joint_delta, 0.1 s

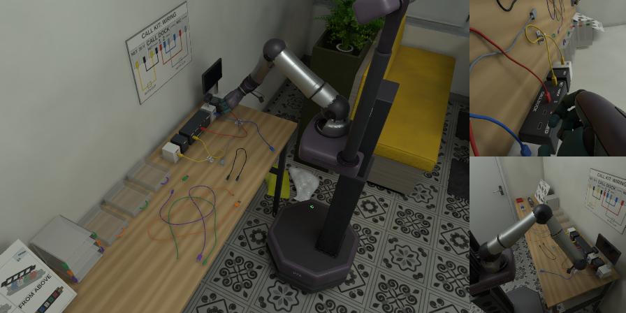R joints 6 61 -24 89 -85 -68 -13, 634 -60 912, 66 6 -75, -5 100 4, 14, tips 18 26 106, 17 67 108, 6 43 74, -10 40 66, -22 39 60. Torso joints 763. Base. Camera -123 1251 2112, 32 -62 -72, -88 -47 0

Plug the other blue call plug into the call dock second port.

R511493487510415420456499t500500500i500500500m500500500r500500499l500500500 B500500500
